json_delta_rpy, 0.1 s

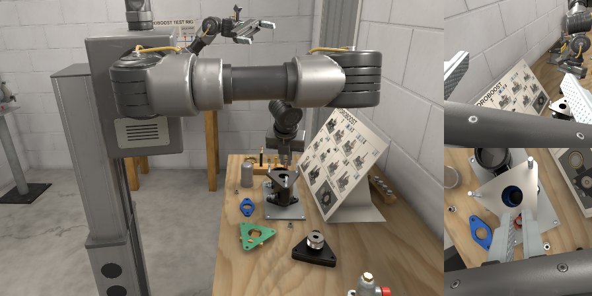R 445 3 184, 17 36 -92, 90 -44 -1, 11. L 445 378 539, 44 -90 -7, -84 -38 -40, 110. Base. Camera 155 -852 630, 9 91 -41, 99 -12 -3

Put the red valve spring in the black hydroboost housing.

{"right": {"position": {"x": 0.4, "y": 0.3, "z": -1.5}, "grip": 0.06}}
